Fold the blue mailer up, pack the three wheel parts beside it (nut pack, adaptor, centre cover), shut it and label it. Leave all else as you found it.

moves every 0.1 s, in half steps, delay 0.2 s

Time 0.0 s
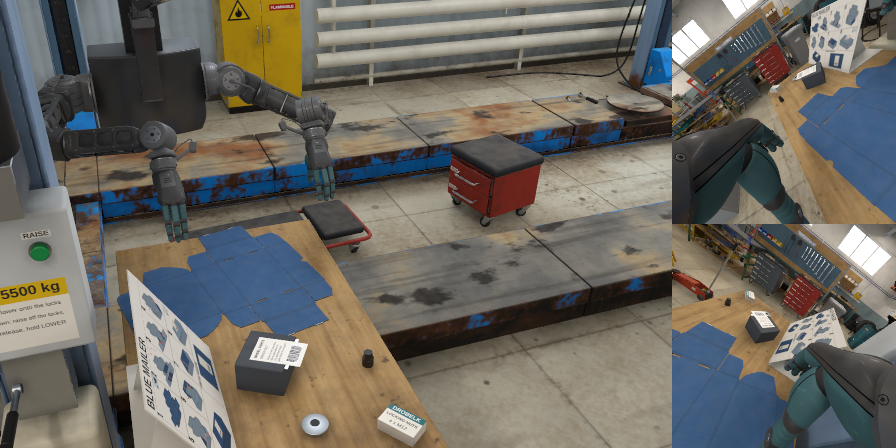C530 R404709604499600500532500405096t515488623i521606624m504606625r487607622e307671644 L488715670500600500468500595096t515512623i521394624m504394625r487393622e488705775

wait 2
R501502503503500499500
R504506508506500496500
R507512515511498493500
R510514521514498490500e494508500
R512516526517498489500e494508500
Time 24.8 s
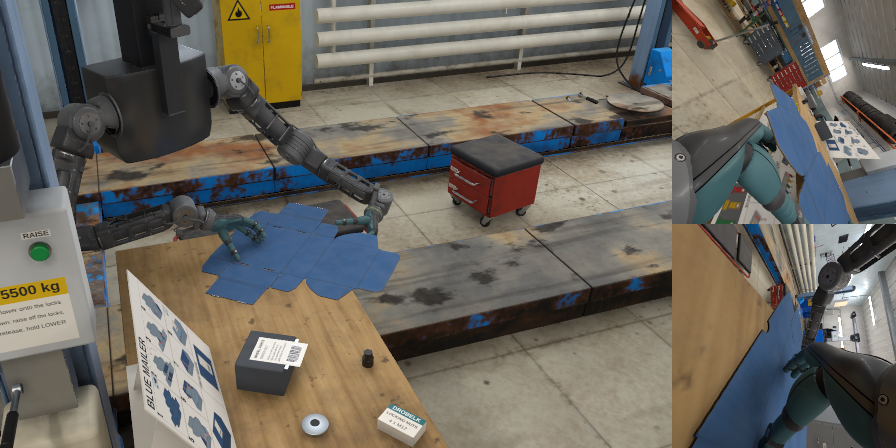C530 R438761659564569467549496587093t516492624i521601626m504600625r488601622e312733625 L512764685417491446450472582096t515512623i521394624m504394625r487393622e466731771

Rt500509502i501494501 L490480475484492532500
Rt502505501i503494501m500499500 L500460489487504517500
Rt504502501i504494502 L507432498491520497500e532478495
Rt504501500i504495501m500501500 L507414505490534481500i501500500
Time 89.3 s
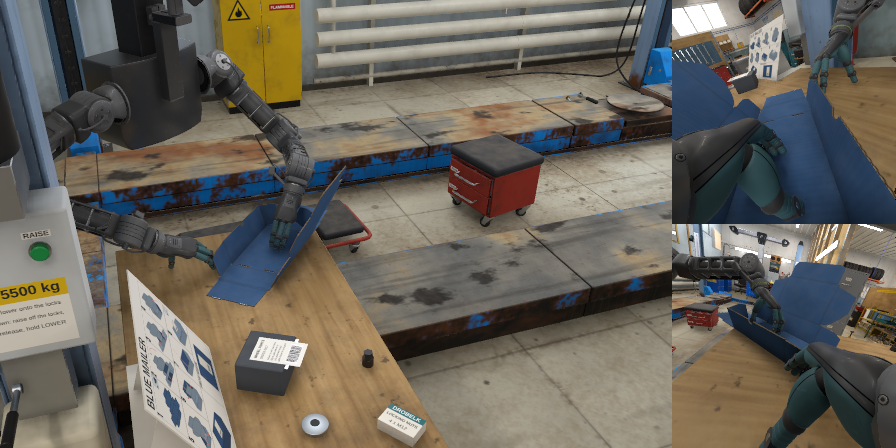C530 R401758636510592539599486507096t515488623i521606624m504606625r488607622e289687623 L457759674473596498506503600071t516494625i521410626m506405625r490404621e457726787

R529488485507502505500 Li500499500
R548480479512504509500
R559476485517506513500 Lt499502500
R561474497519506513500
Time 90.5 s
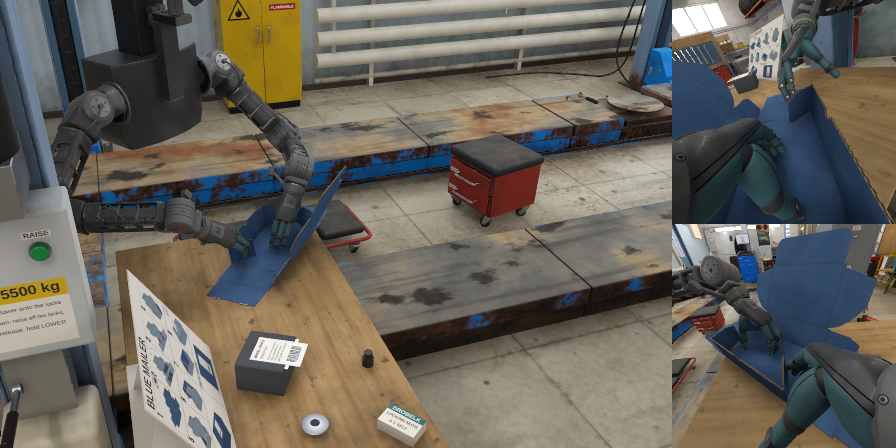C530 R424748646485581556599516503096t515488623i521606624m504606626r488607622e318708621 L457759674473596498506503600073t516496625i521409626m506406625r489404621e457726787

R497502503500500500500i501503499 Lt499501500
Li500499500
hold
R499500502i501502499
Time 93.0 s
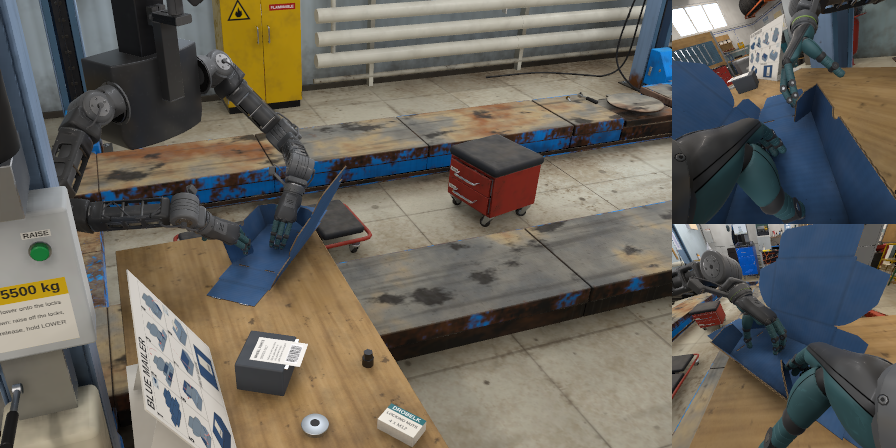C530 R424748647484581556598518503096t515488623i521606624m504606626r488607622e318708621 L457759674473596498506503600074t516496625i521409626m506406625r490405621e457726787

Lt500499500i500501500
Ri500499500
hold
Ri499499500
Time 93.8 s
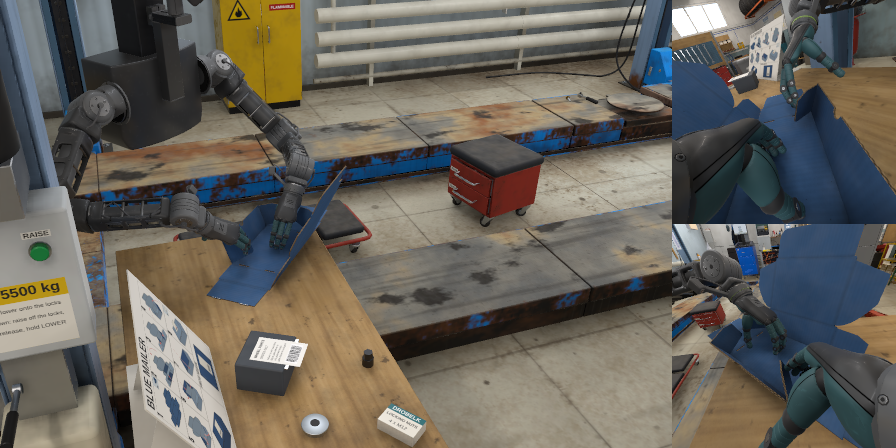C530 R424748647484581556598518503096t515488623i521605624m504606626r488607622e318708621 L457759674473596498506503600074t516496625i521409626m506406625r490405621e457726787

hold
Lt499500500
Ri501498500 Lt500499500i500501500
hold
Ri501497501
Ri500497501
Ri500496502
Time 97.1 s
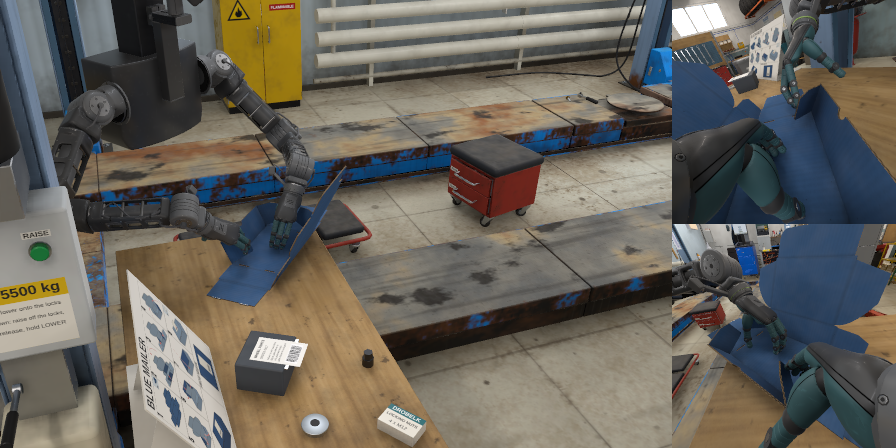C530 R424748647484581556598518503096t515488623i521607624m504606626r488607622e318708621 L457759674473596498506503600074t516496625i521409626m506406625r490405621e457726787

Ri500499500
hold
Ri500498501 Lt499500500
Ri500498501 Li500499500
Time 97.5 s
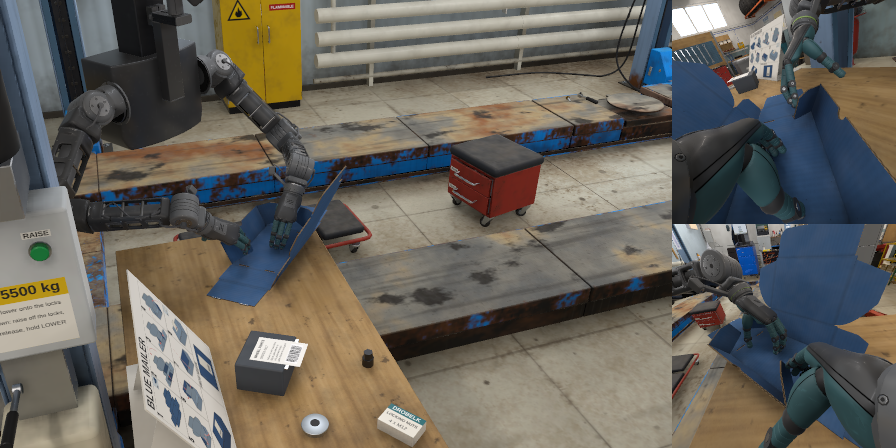C530 R424748647484581556598518503096t515488623i521609623m504606626r488607622e318708621 L457759674473596498506503600073t516496625i521410626m506406625r490405621e457726787

Ri500497501 Lt499501500
Ri500497501
R496498482501502504500i500497501
R496494454501506509500 Lt499499500i500501500
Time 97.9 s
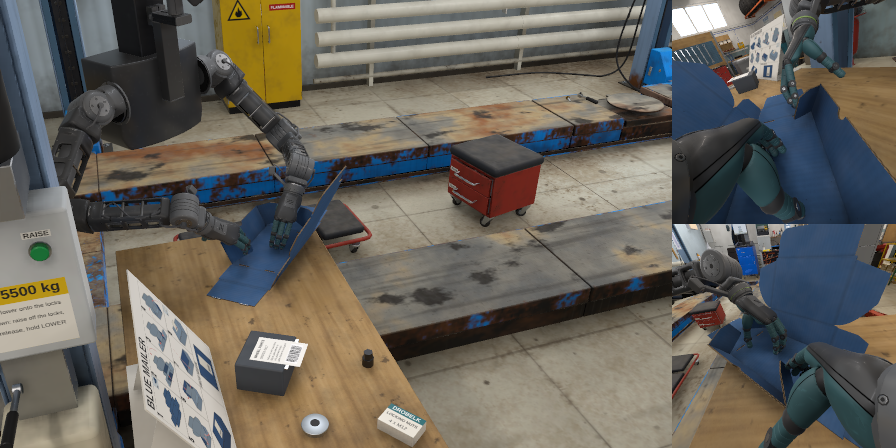C530 R424748647484581556598518503096t515488623i521607624m504606626r488607622e318708621 L457759674473596498506503600074t516496625i521409626m506406625r490405621e457726787

R517492432502508513500i500498500
R544496420503508516500i500501500
R551500408501508515500 Lt500499500
R542502398497506514500
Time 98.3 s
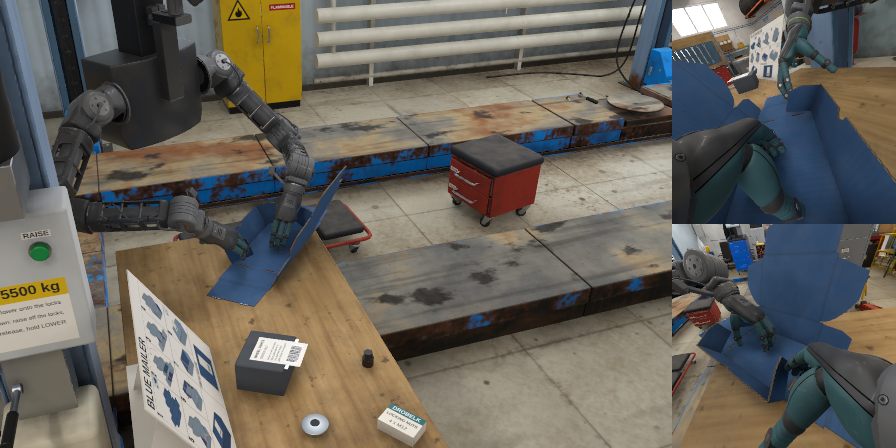C530 R426746636480579558597525498096t515488623i521604624m504606626r488607622e326707620 L457759674473596498506503600073t515496625i521410626m505406625r489405621e457726787

R536502402498506512500 Lt499500500
R542502415498508512500 Lt500501500i500499500
R567504444496508511500
R596506477496506511500
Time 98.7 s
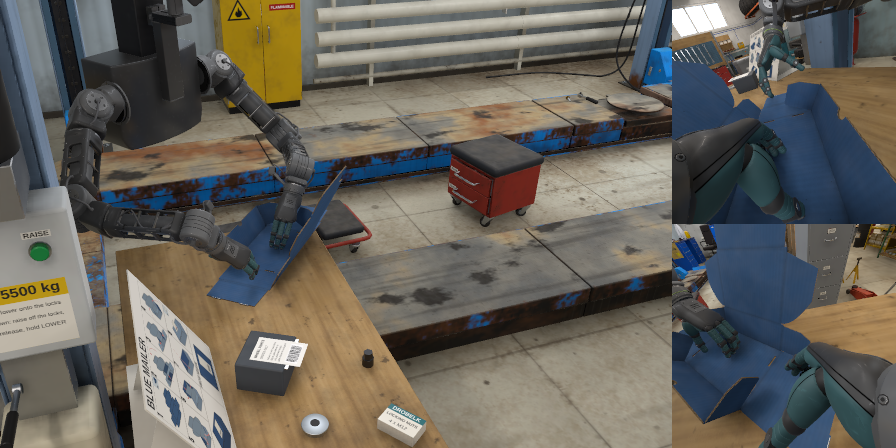C530 R435746614475577559593535493096t515488623i521606624m504606626r488607622e344704620 L457759674473596498506503600073t515496625i521410626m506406625r489405621e457726787

R591510520496504511500
R566516552498502512500 Lt500499500i500501500
R530520558501498504500 Lt499502500i500499500m498501501
R502520554502492494500i503498501 L494522511508498503500m499497501
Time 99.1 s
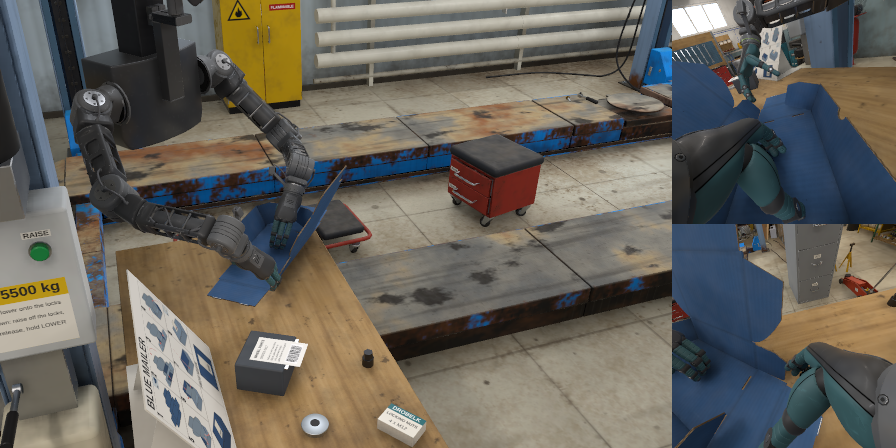C530 R453747611472576559590543488096t515488623i518607624m504606626r488607622e365699625 L458759674473596498506503600073t516496625i521409626m505409625r489408621e457725787

R464516540504480478500i507495503m501500500e439532486 Lm499494501
R437512528505470463500i509492504 Lm499492501r498491501
R428512529505464457500i511490505 Lm498491501r497490501
R439510539506462455500i510491504 Lm498490501r497488501
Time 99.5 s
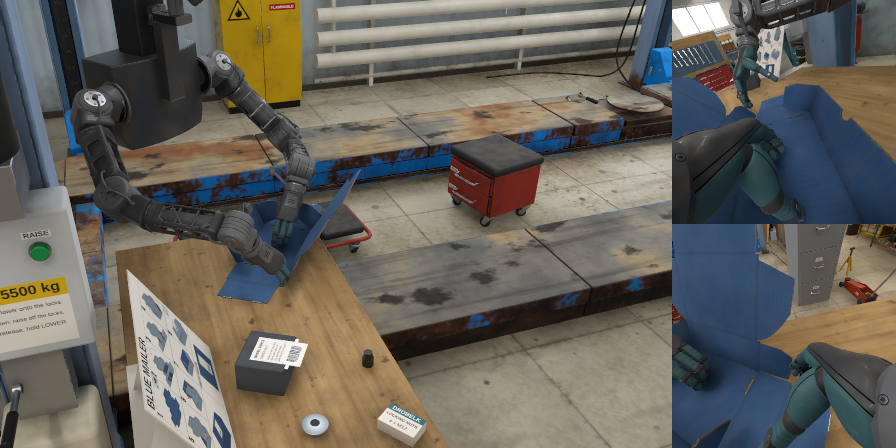C530 R452748616477579557594532493096t515488623i514611621m502607625r488607622e353705623 L458759675474596498505503600072t515498625i521408626m505413625r489415621e457726788

R459508549501464456500 Lm499490501r497488500
R473510556495466456500i504500500 Lm499491501r497487500
R491512554486470457500i502501500 Lm499491501r497487500
R511518551482472457500i501502499 Lr497488500
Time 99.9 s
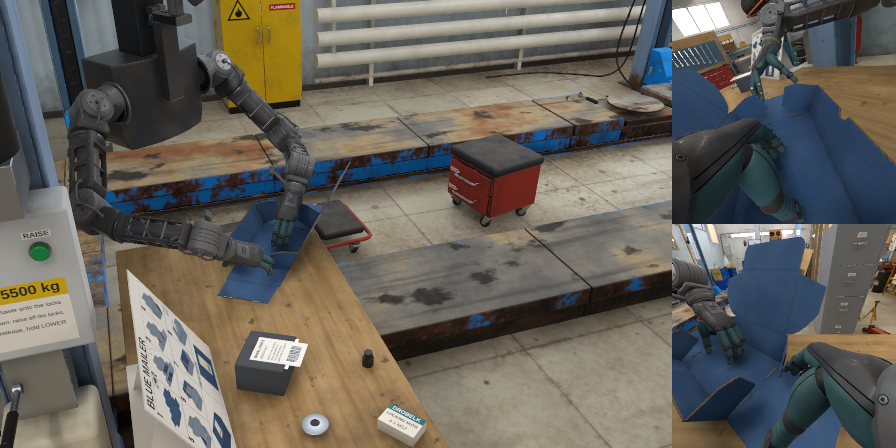C530 R442750624491585552598500518096t515488623i524601626m504606626r488607622e337713624 L458759676474596498504503600074t515498625i521408626m504409625r488411621e457726788

R526518539478468462500i498505499
R532516524476466468500i496504499 Lm499491501
R523512508482476480500i495504499 Lm499491501r498494500
Ri494501499m501503499 Lr498497501
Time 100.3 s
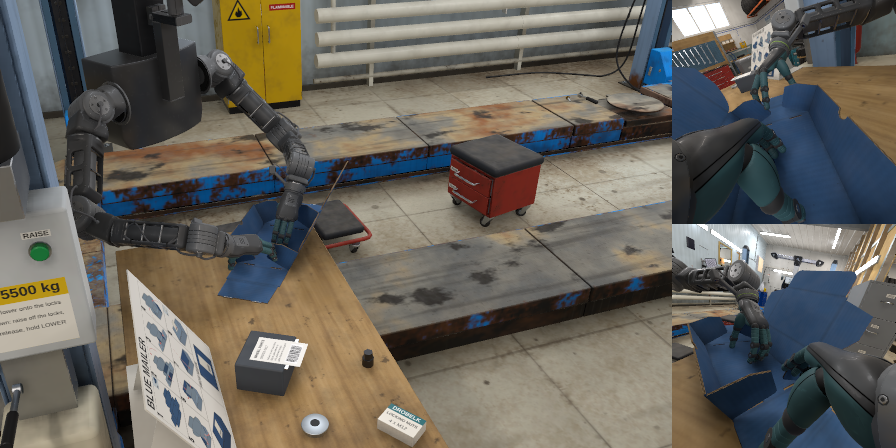C530 R445754634507592539587475542096t515488623i526604625m504605626r488607622e338718628 L458759676474596498504503600075t515498625i521408626m504409625r487404621e457726788

Ri495499500 Lr499500501
Ri494499500 L492522504r499502501
Ri494500500
Rm501503500 Lr499504501
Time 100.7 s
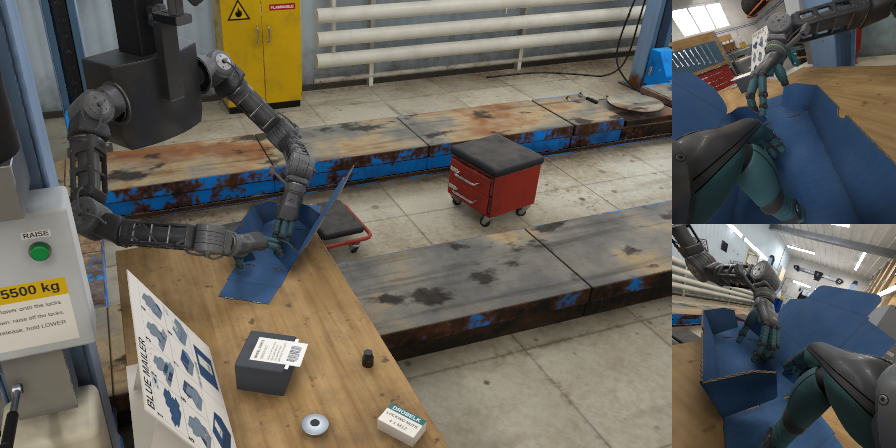C530 R448755634510593535582472550096t515488623i524606624m504605625r488607622e339719628 L458759675474596498504504600076t515498625i521408626m504408625r486400621e457726788

Ri493500500 Lr500505501
Ri493498500m501503500 Lr500507501
Lt500500499r500508501
Ri493497501 Lr500509501
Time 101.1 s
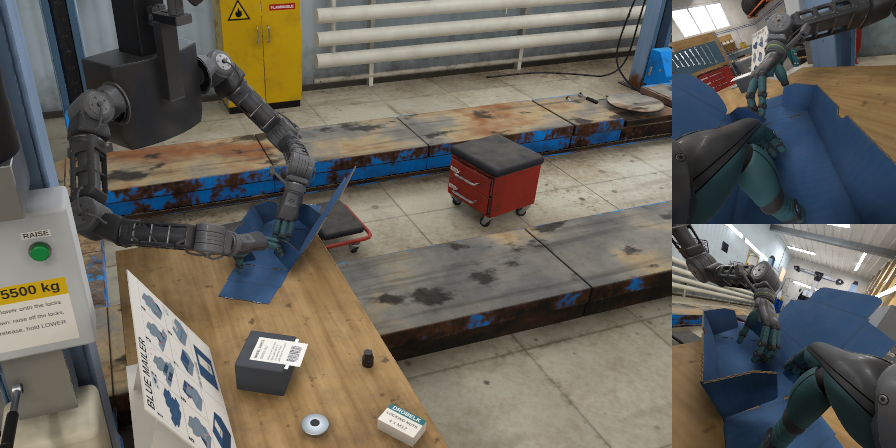C530 R448755634510593535582472551096t515488623i523608624m504606625r488607622e339719628 L458759675474596497504504600076t515499625i521408626m504408625r487400621e457726788

Ri492498500 Lr500510501
Ri492497500 Lr501511501
Rm502503499 Lm499491502r501512501
Ri493494502 Lt500500501m499490502r501512501
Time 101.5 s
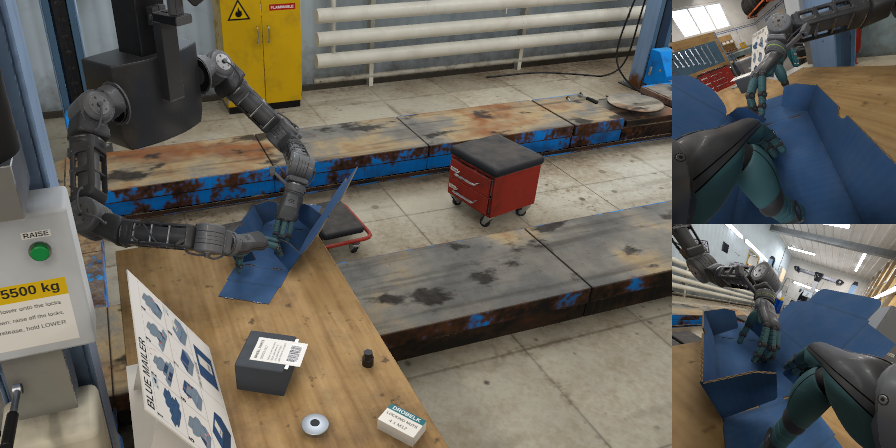C530 R448754634511593535581472551096t515488623i522609623m504606625r488607622e339719628 L458759675474596497504504600075t515499624i521408626m504409625r487402621e457726788

Ri493493502 Lr500512501
hold
Ri493492502m501503500
Ri493491503
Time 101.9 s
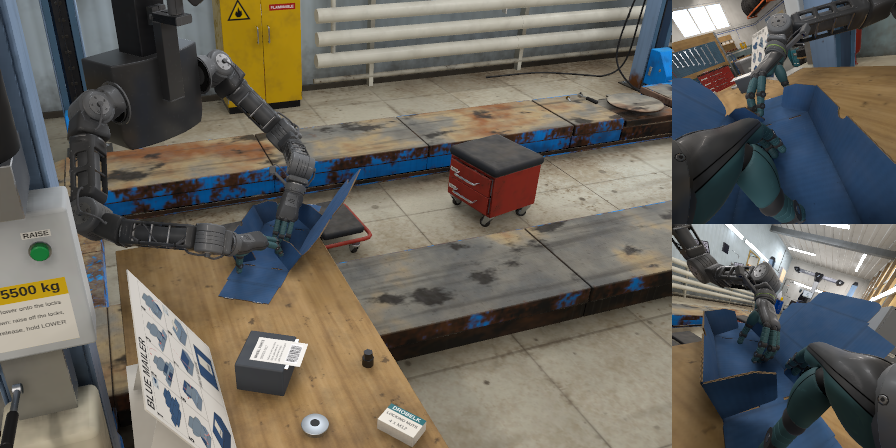C530 R448754635511593535581472551096t515488623i521609623m504606625r488607622e339719628 L458759675474596497504504600075t515499625i521408626m504409626r488409622e457726788

Lm499489501
Ri493490503 Lr499506500
hold
Ri493492502 Lm499488501
Ri493492502m501506499 Lr499504501
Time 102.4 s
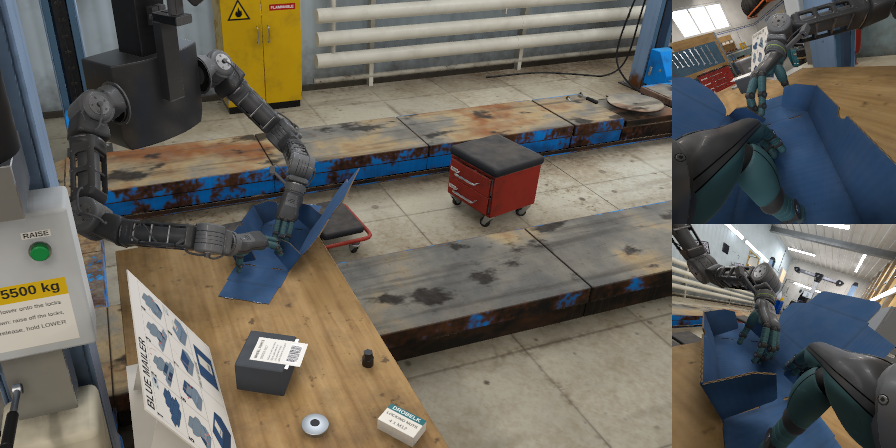C530 R448754635511593535581471551096t515488623i521606624m504604626r488607622e339719628 L458759675474596497504504600075t515499625i521408626m504409625r488410622e457726788

Rm501507499 Lr499503501
hold
Ri493491502m501508499 Lm499489500r499502501
hold
Lm500489500r499501501
Rm501508498 Lm500495500
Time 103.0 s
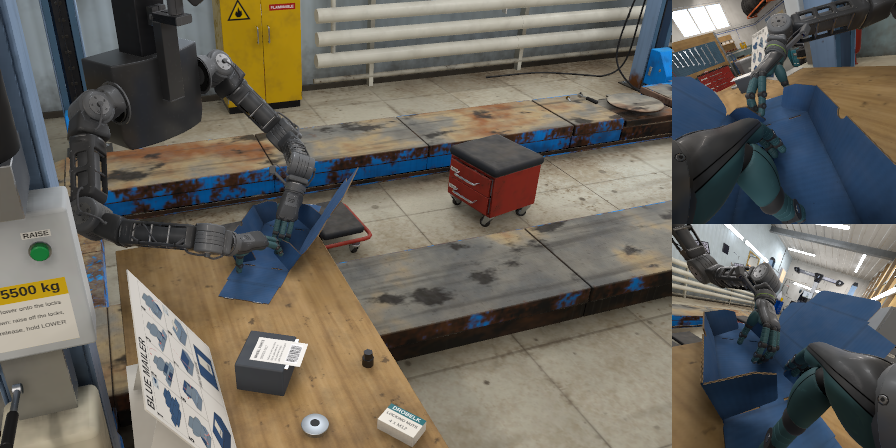C530 R448754635511593535581471551096t515488623i521607624m504605626r488607622e339719628 L458759675474596497504504600078t515499625i521408626m504403626r488410622e457726788

Lm500499500r499499501
Ri493489503m501509498 Lm500502500
Lm500504500r498498501
Lm500506500r498497501
Ri493489503m500509498 Lm500508500
Ri493489503m500510498 Lm500508500r498496501
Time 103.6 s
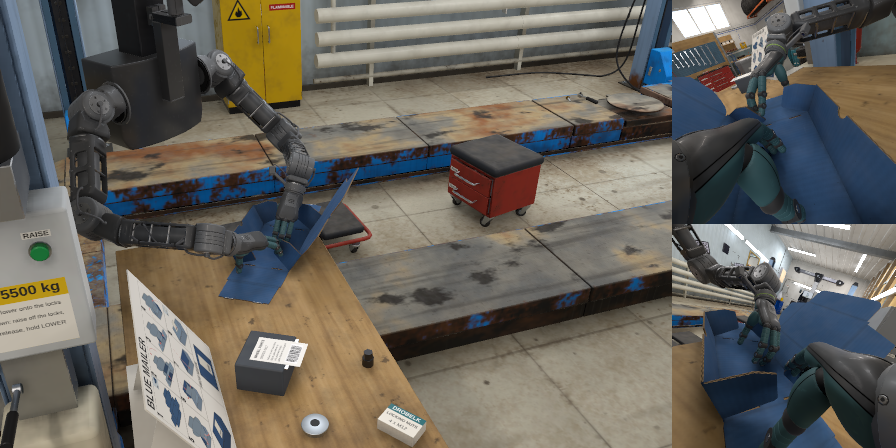C530 R447754634511593535581471551096t515488623i521607624m504605626r488607622e339719628 L458759675474597497504504600080t515499625i521408626m504400625r488411621e457726788

Lm500508500r498495501
Ri493489503 Lm500507500
Ri493489503m501511498 Lr498494501
Lm500505500
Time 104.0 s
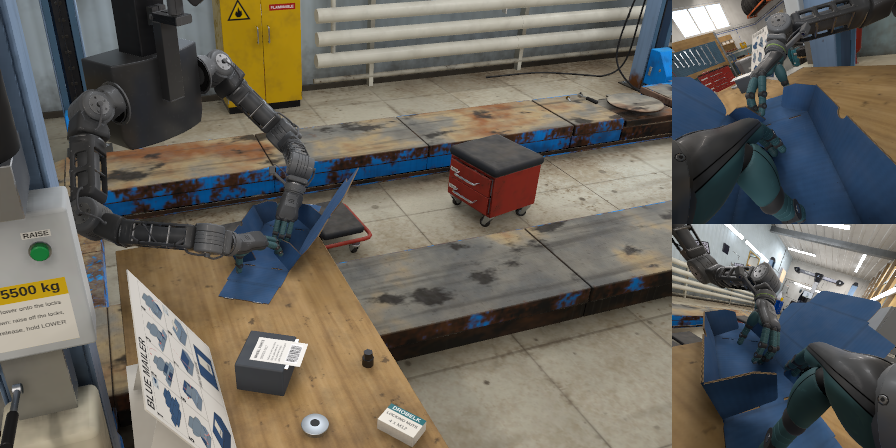C530 R447754635511593535581471551096t515488623i521606624m504605625r488607622e339719628 L458759675474597497504504600076t515499625i521408626m504407625r488410621e457726788

Lr498493501
Rm501512498
Rm501512497 Lm500502501r498492501
Rm501513497
Lm500501501r498491501
hold
Rm501513497 Lm499500501r498491501
Rm501514497 Lm499500500r497490501
L492524504
Lr497490500
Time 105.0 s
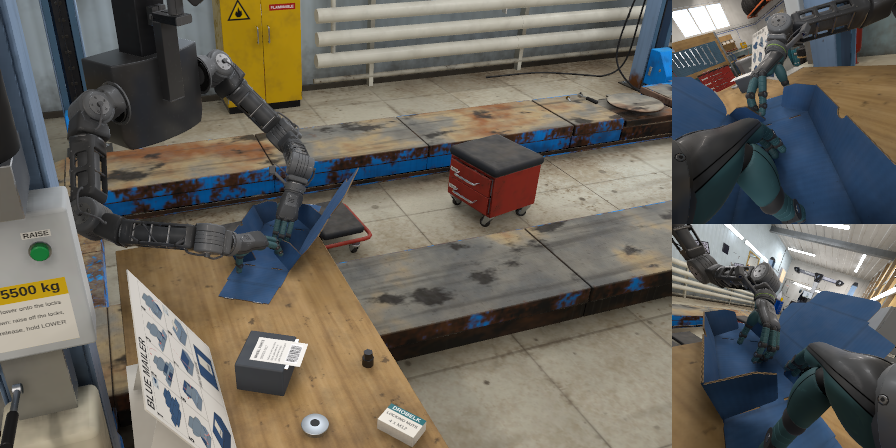C530 R448754635511593535581471551096t515488623i521606624m504605625r488607622e339719628 L458759675474597497504504600075t515499625i521408626m504409626r488409622e457726788

Ri500501500
Ri505509498m500501500 Lm500499500
Ri506511497m500498500
Rm499496501 Lr497491499
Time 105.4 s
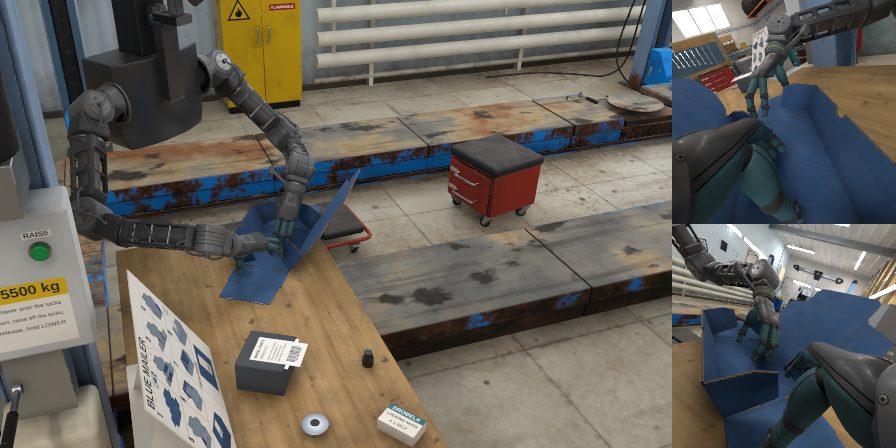C530 R448755634510593535582473550096t515488623i516596627m505617623r488607622e339719628 L458759675474597497504504600075t515499625i521408626m503409625r488408622e457726788

Rm499494501 Lm500499500
Rm499494502
Rm500494501
Rm500495501 Lm501498501
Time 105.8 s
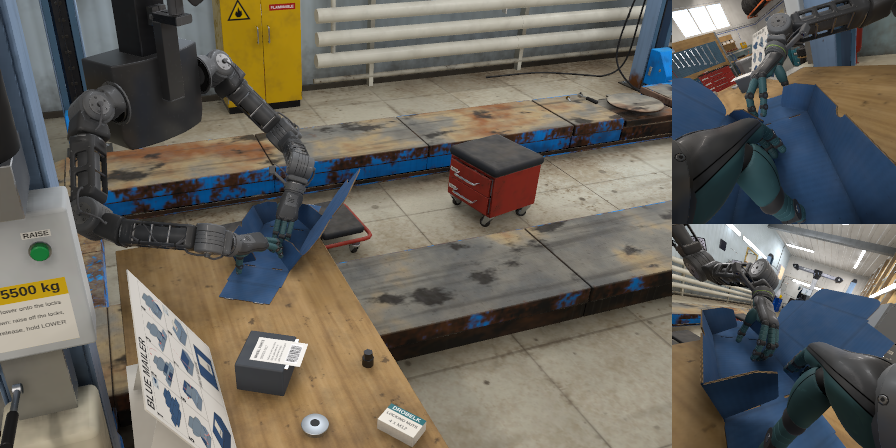C530 R448755634510593534583473550096t515488623i521602626m504612624r488607622e339718628 L458759675474597497504504600075t515499625i521408626m504409625r488407621e457726788

Rm500496501
hold
Ri501505498m500499500
Ri501506498
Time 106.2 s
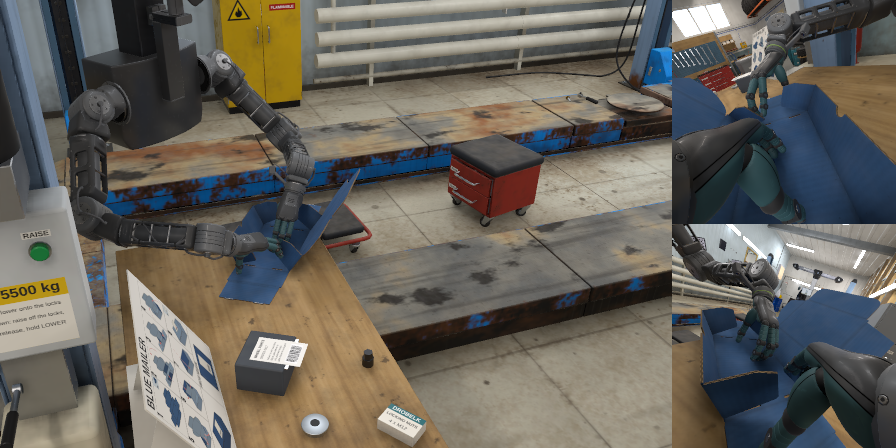C530 R448755634510593534583473550096t515488623i521601626m504606625r488607622e339718628 L458759675474597497504504600075t515499625i521408626m504409625r488406621e457726788

Ri501507498m500501500 Lr497495500
Ri500507498m500501500
Ri500505498 Lm500497501r497496501
R496500499498498499500
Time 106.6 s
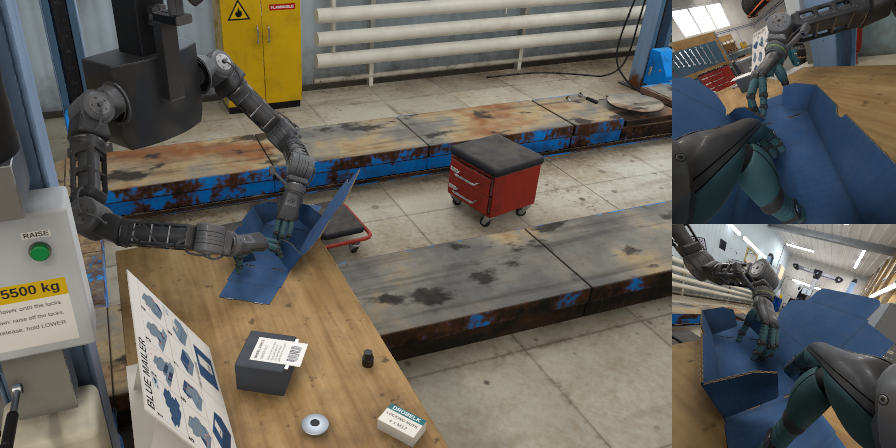C530 R448755634510593534583473550096t515488623i521606624m504606625r488607622e339718628 L458759675474597497504504600075t515499625i521408626m504409625r488405621e457726788

R487498478489486494500
R476496455478474485500t500502501i500499501m500498500r500497500 Lr497497501
R475492452476472485500t500505501i500497501 Lm500497501
R477488470482478491500t500511503i500493502m500497500r500495500 Lr497498501
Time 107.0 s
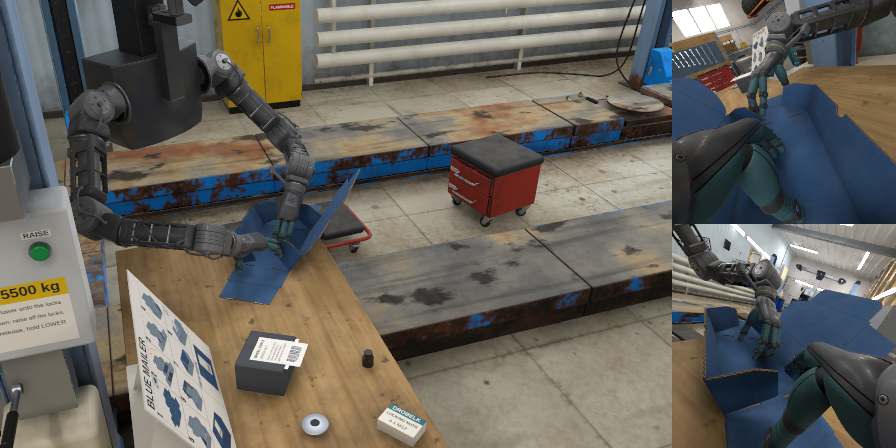C530 R446755631511595530578473557096t515488623i521607624m504606625r488607622e339717627 L458759675474597497504504600075t515499625i521408626m504408625r487405622e457726788

R479482482487484495500t500521504i500487503m500492500 Lm500497501
R482478485486486497500t500521503i500487503m500492500r500495500e493480485
R483476487488486498500t500495499i500501500m500498500r500498500 Lr498498500
R484472490488486498500t500492499i500502499m500499500r500495500
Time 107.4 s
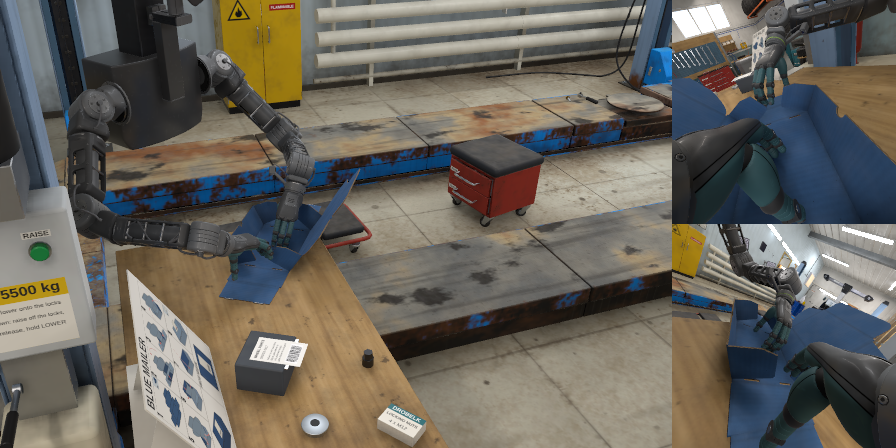C530 R442751624514597519566477572081t515503627i521597626m504600625r488602622e338713624 L458759675474597497504504600076t515499625i521408626m504408626r487406622e457726788

R488472493488484498500t500487497i500505498m500498500r500498500 Lr498499500
R489474494488486498500t500497498i500499499m500495500r500495500
R492478497488486498500i500498499r500496500
R494482500488486498500t500502499i500496500m500495500r500495500
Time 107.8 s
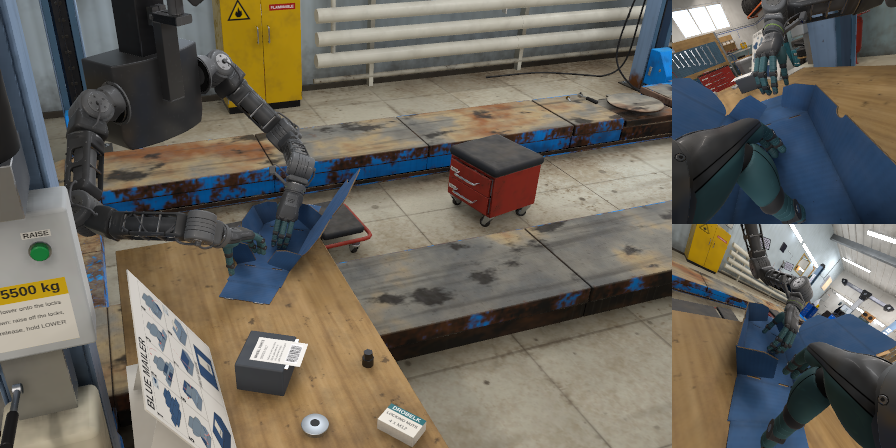C530 R440745621515598511557483581084t515498626i521597626m504597625r488598622e338710622 L458759675474597497504504600076t515499625i521408626m504408625r487406622e457726788

R501484504491488497500t500504500i500496500m500496500r500496500 Lr498500501
R504486506492490497500t500505500i500495500m500495500r500495500
R509488512492492499500t500506500m500496500r500496500
R514488514492492499500t500505500i500495500m500495500r500495500
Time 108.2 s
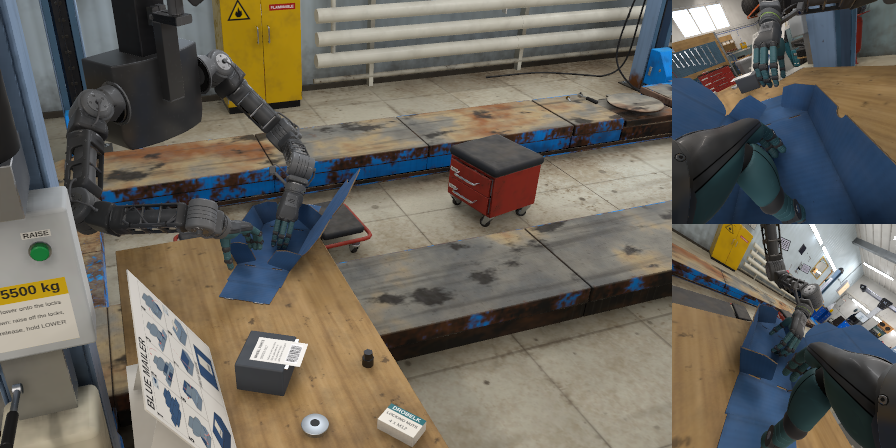C530 R440741621516599505548488587078t515500624i521593625m504591625r488592622e339708621 L458759675474596497504504600076t515499625i521408626m504408625r487406622e457726788

R522488516492490499500t500505500i500495500m500496500r500496500 Lm500497500r499500500
R525490520492490499500t500503500i500498500m500499500r500495500
R528490523492492497500t500513500i500494500m500497500r500496500 Lm499496500r499501500
R531492526491492497500t500505500m500495500r500495500 Lr499501501
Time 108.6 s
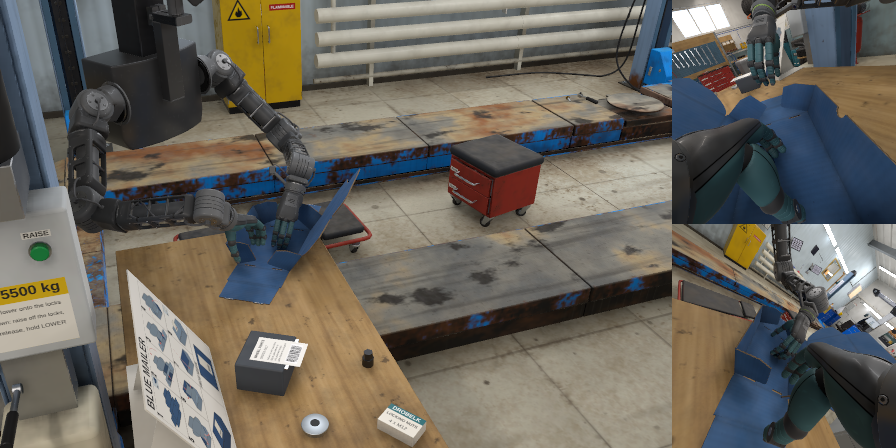C530 R444738624517599499542493591066t515506624i521587625m504586625r488587622e345707622 L458759675474597497504504600076t515499625i521408626m504408625r487406621e457726788

R536494530490490498500t500504500i500495500r500496500
R538496531492490499500t500501500i500499500m500499500
R524498522t500508500i500496500m500499500 Lm499496501r499502502
R507500509498498499500t500501500i500499500
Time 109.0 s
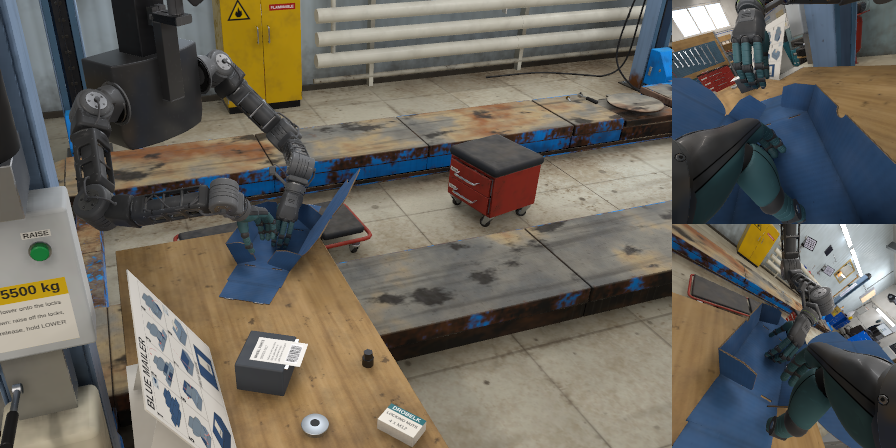C530 R452737630519598494535499593054t515512624i521582625m504582625r488581622e353706623 L458759675474597498504504600076t515499625i521408626m504408625r487406621e457726788

Rt500506499i500495499m500496499
Rt500497500i500499500m500498500
Ri500501500 Lr499502501
Ri500502500 Lm500498501
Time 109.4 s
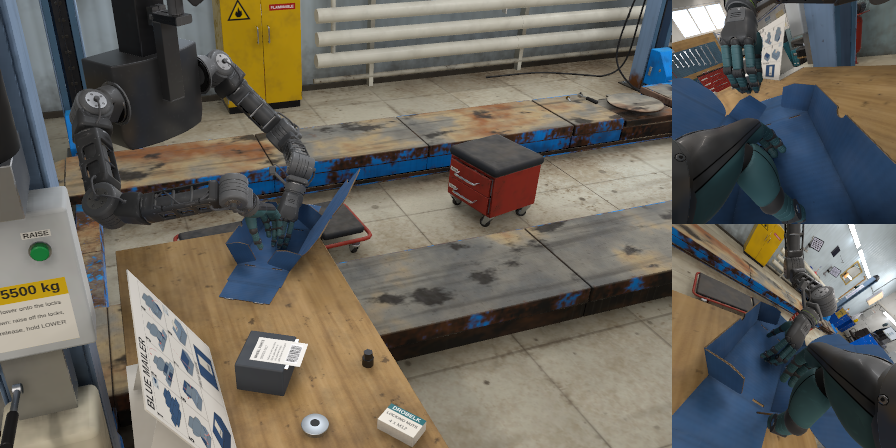C530 R454736632519598493534500594047t515517624i521579625m504580625r488581622e354706624 L458759675474597497504504600076t515499625i521408626m504407625r487407622e457726788

R496502499i500501500
R494502498
Lr499503501
hold
R497500501
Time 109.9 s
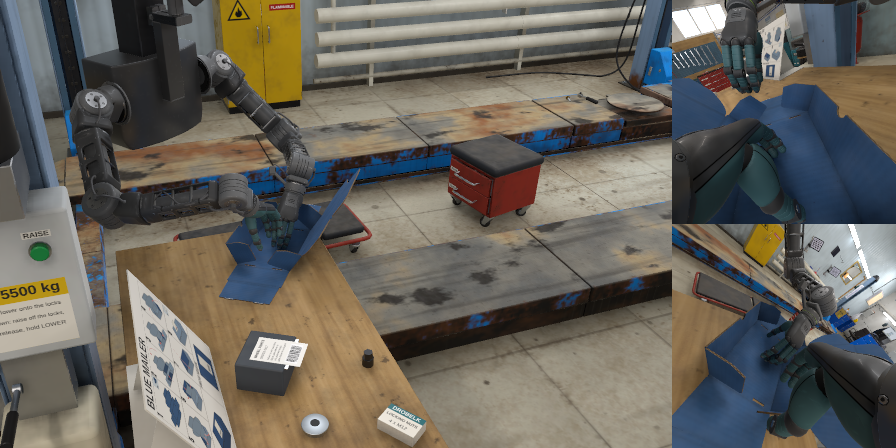C530 R454736631519598493534500594050t515514624i521580625m504580625r488581622e354706624 L458759675474597497504504600076t515499625i521408626m504407625r487407622e457726788

Lm500498501r500503501
R507508498502496501500t500502500i500499500m500499500r500498500 L490516505
R533528497501488504500t500507499i500496500m500498499 L485500499
R544544497502484507500t500505500i500495500m500495500r500495500 L483480494
R530550500501486504500t500504500i500495500m500495500r500495500 L488464491m500499500
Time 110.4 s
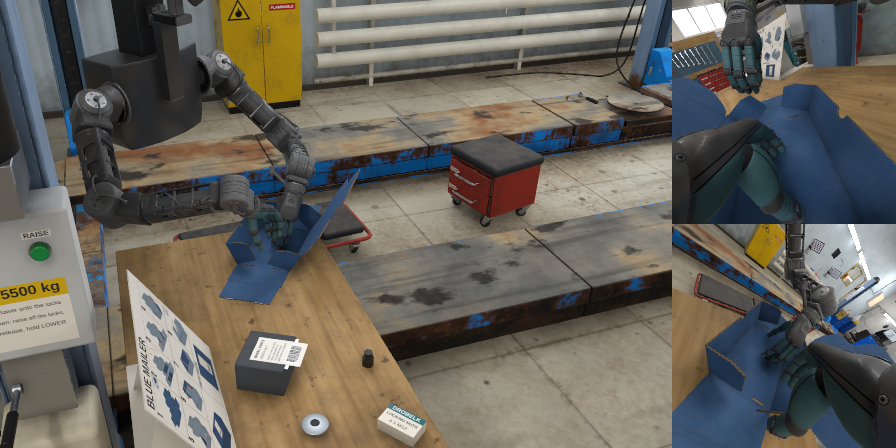C530 R457739631518598494530500595048t515516624i521579625m504579625r488579622e359706625 L457758675474596499504502600077t515499625i521408626m504406626r487408622e457726787

R511552498499492502500t500503500i500495500m500496500r500495500 L496454494503502499500i500499500m500499499
R501554498t500502500i500499500m500499500r500496500 L494454504499502491500t501492500i500504500m500502499r500499499
R499546504t500511498i500494499m500497499r500495500 L498452518497504484500t500497499i500503499m500504499r500501499
R500524511t500503500i500496500m500495500r500495500 L499450538497506478500t500497500m500505500
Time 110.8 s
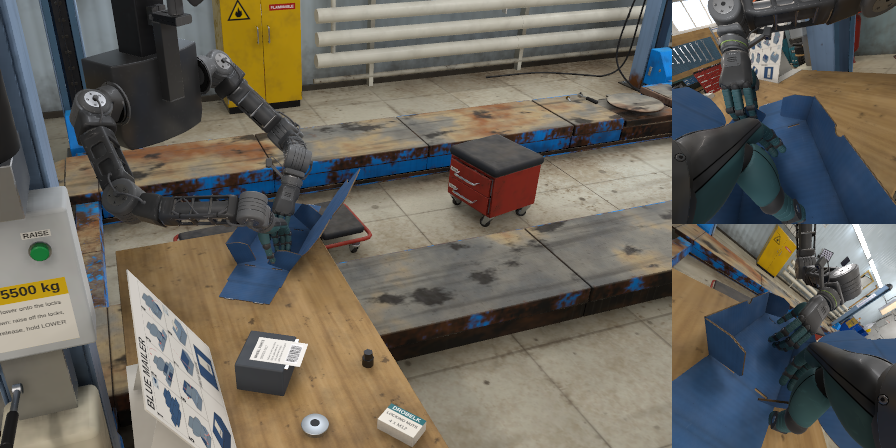C530 R461750630516599496523500597037t515521624i521573625m504574625r488574622e366706630 L455749674476597501505501600076t515498625i521408626m504405626r487410622e459723785

R500506511t500503500r500495500 L499452551497508473500t500499500i500503500m500505500r500503500
Rt500500501i500497501m500496501r500495500 L495458556497508473500t500499500i500501500m500501500
Rt500502500i500496500m500496500r500495500 L490468556497508473500t500491500i500506501m500501500r500504500
Rt500503500i500495500m500495500r500495500 L486480550496508471500t500499500i500503500m500502500r500502500
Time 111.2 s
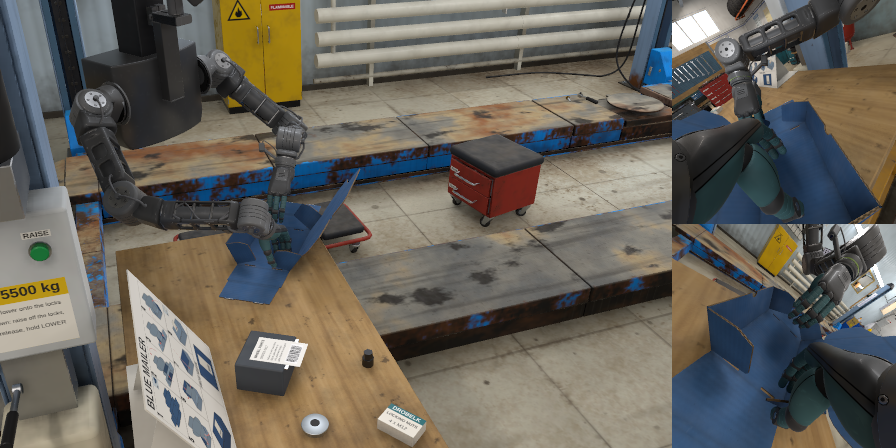C530 R461753632516599496523500597028t515526624i521569625m504569625r488568622e365708630 L456739684494600499511502599067t515494625i521413625m504411625r487412622e463720794

Rt500504500i500494500m500495500r500495500 L482488543496510469500t500496500i500505500m500505500r500505500
Rm500495500r500495500 L482490538496510469500m500505500
Rt500503500i500495500m500495500r500495500 L483494536497510467500t500497500i500504500m500505500r500505500
Rt500503500i500494500m500495500r500495500 L483498536497510467500t500497500m500505500
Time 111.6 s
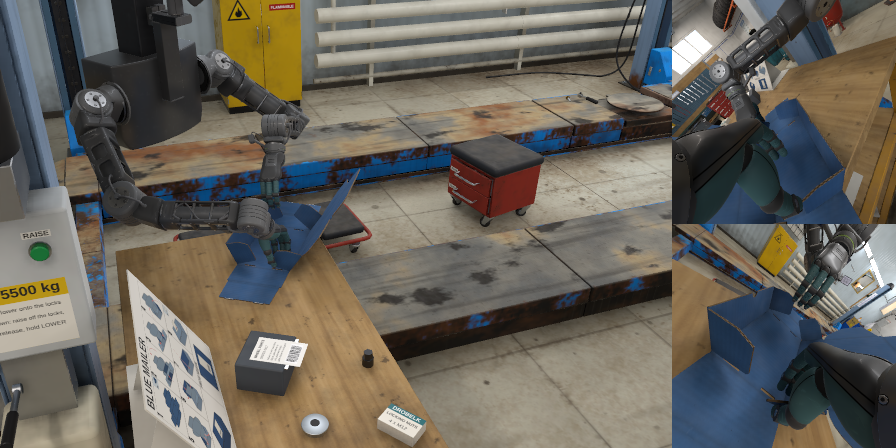C530 R461753632516599496523500597019t515529624i521563626m504563625r488561622e365708630 L453736694518598495518502598058t515489625i521418625m504415625r487417622e464717804

Rt499504500i500494500m500495500r500495500 L486500531498508471500t500495500i500503500m500502500
Ri500494500m500495500r500495500 L492500516499504485500t501488498i500507499m500503499
Rt500504500i500494500m500495500r500495500 Lt500499500i500501500m500501500
Rt500499500i500494500m500495500r500500499 Li500498500m500501500
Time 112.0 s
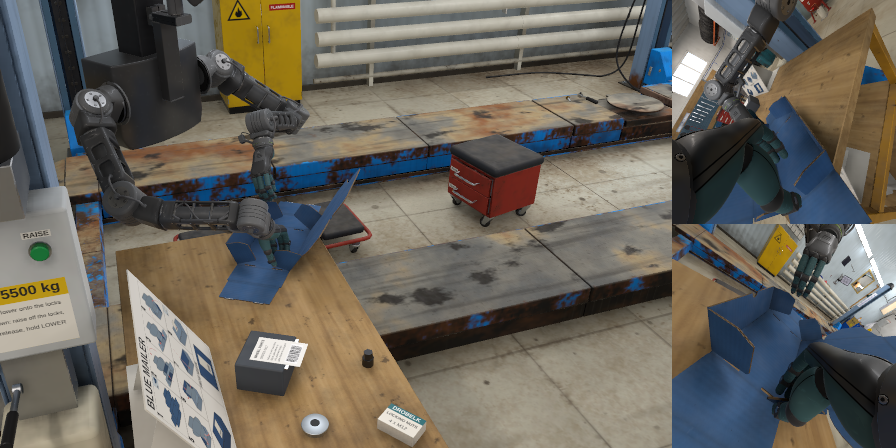C530 R461753632516599496523500597009t515532624i521556626m504557625r488556622e365708630 L451735700536593492523500597048t515484624i521422625m504419625r487419622e463716810

R500500500m500495500 Lt499506501
Rt501511497i500494497m500498498r500497499 Lm500501500
Rt502524492i499487494m500495497r500498499
R502500501t504534485i498483491m500492495r500497499 L501500498
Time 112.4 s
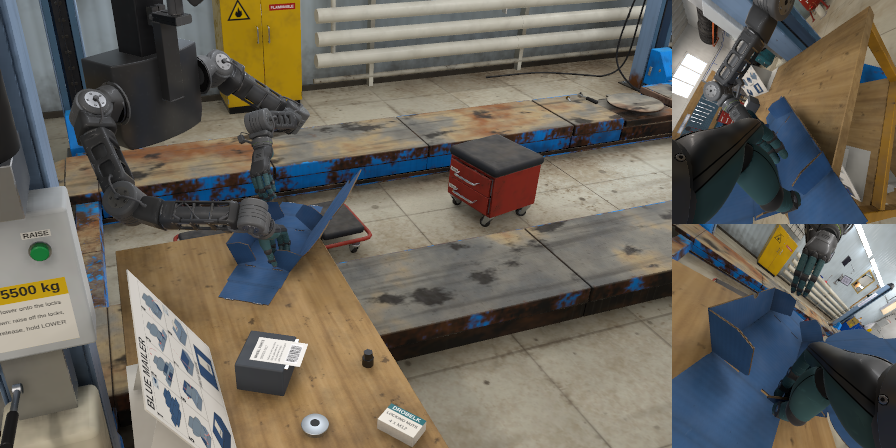C530 R461753632516599496523500597003t515533624i521549625m504552625r488555621e365708630 L451735700536593492523500597051t515486625i521420625m504420625r487419622e463716809

R503498499t504530487r501495498 L501500496
R503498499i498482491m501491495
hold
Rt503528487
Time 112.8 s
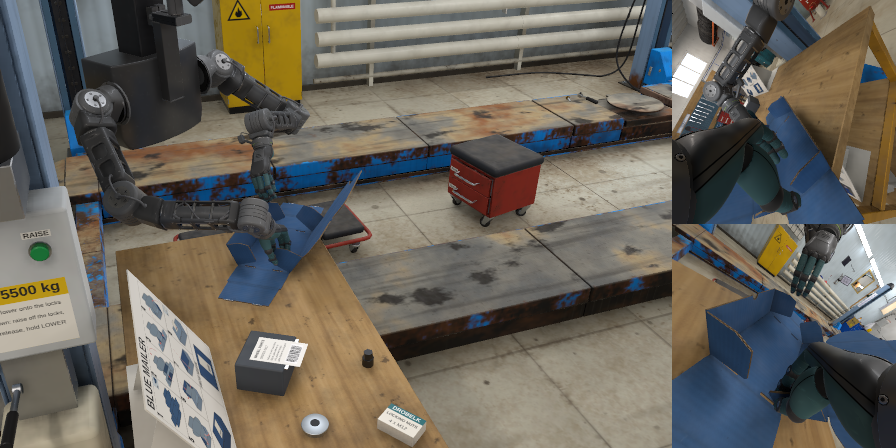C530 R461753632516599496523500597000t515538624i521550625m503552624r488553621e366708630 L451735699536593492523500597051t515486625i521420625m504420625r487419622e463716809

Rt503527487i499480490
hold
R498502499499502496500 L503508499t500495500i500505500m500505500r500505500
R496504501499502491500 L504526495500502500500
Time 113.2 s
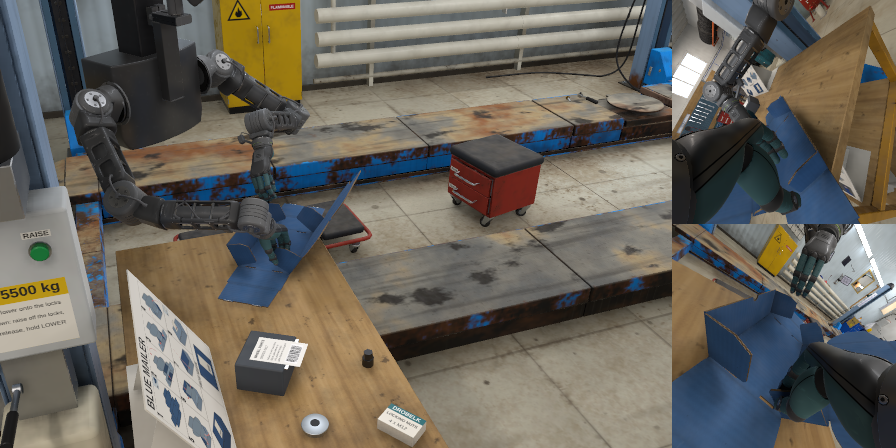C530 R461753632516599496523500597000t515539623i520550625m504551624r488552621e366708630 L451735699536593492523500597051t515486625i521420625m504420625r487419622e463716809

R492506499496502488500 L505540491500504500500t500495500i500505500m500505500r500505500
R491506501497504486500e462512488 L505542491t500495500i500505500m500505500r500505500
R491508501497504486500 L505540491498502499500t500499499i500501500m499500500r500505500
R491508501497502486500 L506542489498504499500t501492498i500504499m500502499
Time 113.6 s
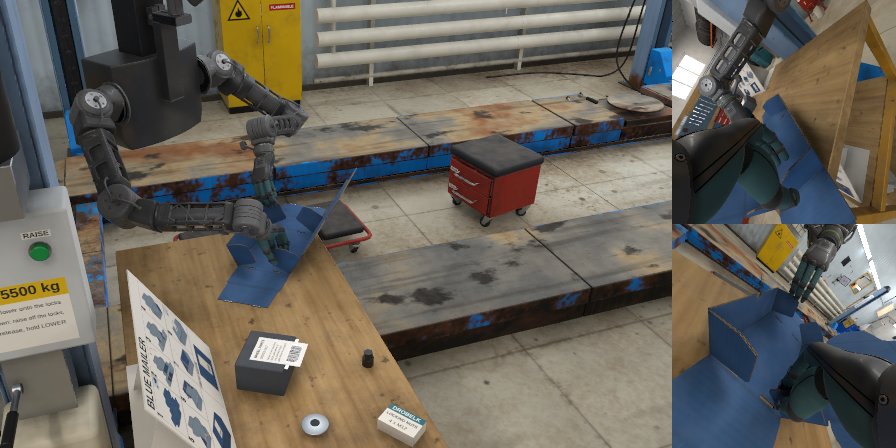C530 R460754632524597493525500597000t515539623i520550625m504551624r488552621e360710629 L452742698536593491525500597040t515481625i521426625m504426625r487425622e462718810

R491508501497500486500 L505534491t500496500i500504500m500505500r500505500
R490510503497500486500 L502514494m500504500r500505500
R492510504497500486500 L499502496t500498501i500503501m500504501r500505500
R492512504497500486500i498479489m500493496r500498499 Lt500496500i500504500m500504500r500505500
